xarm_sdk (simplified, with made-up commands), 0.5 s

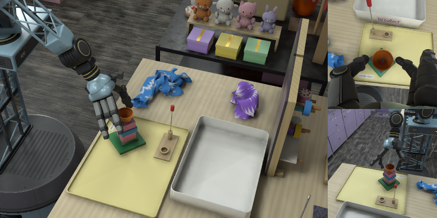R 641 -215 930, 58 -2 -81, 1 -100 3, 74, tips 0 -49 176, 30 111 168, 0 48 178, -30 116 165. Base. Camera 1040 -1297 2029, -17 71 -69, 97 25 2
arm.set_servo_cartesian([640.6, -214.9, 929.8, 178.1, -35.7, 1.4])
arm.set_gripper_position(412)
arm.move_thumb(0.0, -49.4, 175.9)
arm.move_index(30.3, 111.5, 167.8)
arm.move_middle(0.0, 47.8, 178.1)
arm.move_ring(-30.3, 115.8, 164.6)
base.move(0.0, 0.0, 0.0)

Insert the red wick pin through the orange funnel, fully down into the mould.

arm.set_servo_cartesian([648.4, -206.4, 967.8, 178.3, -36.4, -0.2])
arm.set_gripper_position(274)
arm.move_thumb(0.0, -38.6, 175.9)
arm.move_index(30.3, 124.7, 157.0)
arm.move_middle(0.0, 37.3, 178.1)
arm.move_ring(-30.3, 124.7, 157.1)
